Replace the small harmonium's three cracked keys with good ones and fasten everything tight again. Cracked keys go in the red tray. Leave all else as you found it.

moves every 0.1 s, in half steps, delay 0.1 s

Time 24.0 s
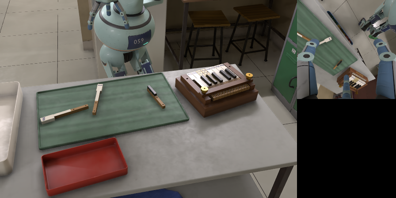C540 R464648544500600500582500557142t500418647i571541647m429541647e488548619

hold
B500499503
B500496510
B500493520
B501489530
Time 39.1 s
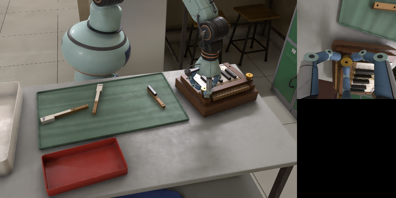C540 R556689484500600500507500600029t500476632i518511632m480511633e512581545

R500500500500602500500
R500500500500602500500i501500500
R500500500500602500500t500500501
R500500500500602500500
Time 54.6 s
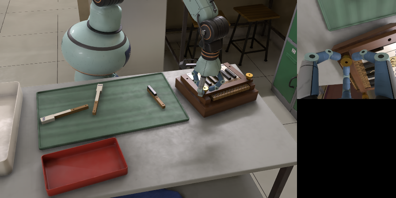C540 R556689484500600500553500585030t500476633i520511633m480511633e512581545

R500500500500602500500
R500500500500602498500
R500500500500600498500
R500500498500602500500
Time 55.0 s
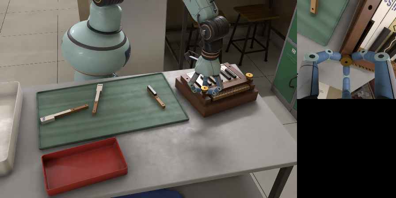C540 R556689484500600500597500524030t500476633i520511633m480511633e512581545

R500500498500604500500
R500502500500600500500
R498500500500602500500
R498500500500602500500
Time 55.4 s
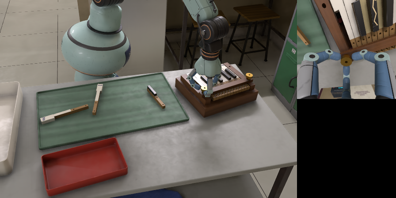C540 R556689484500600500581500441030t500476633i520511633m480511633e512581545

R500500500500602500500
R500500500500602500500
R500500500500604498500
R500500500500604498500
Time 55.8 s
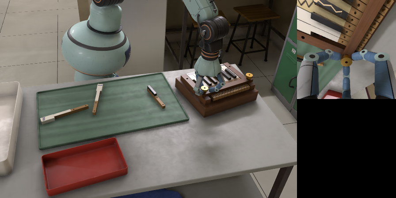C540 R556689484500600500526500403030t500476633i520511633m480511633e512581545

R498500500500602500500
R498500500500602500500
R500500500500600500500
R500500500500604500500
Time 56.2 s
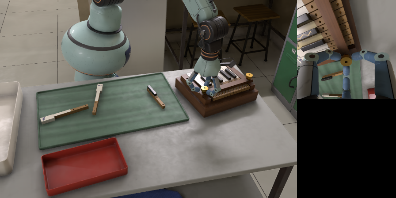C540 R555689484500600500442500419030t500476633i520511633m480511633e512581545

R500500500500602500500
R500500502500602500500
R500500502500600500500
R500500500500602500500
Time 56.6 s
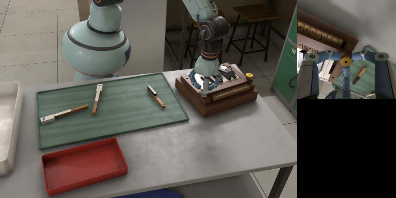C540 R555689484500600500401500483030t500476633i520511633m480511633e512581545

R500500500500602500500
R500500500500602500500
R500500500500594500500
R500500500500560500500
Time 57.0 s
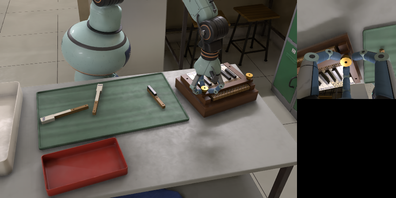C540 R555689484500600500418500557030t500476633i520511633m480511633e512581545

hold
hold
hold
Rt500506500i495498500m504498500
R500500500500496500500
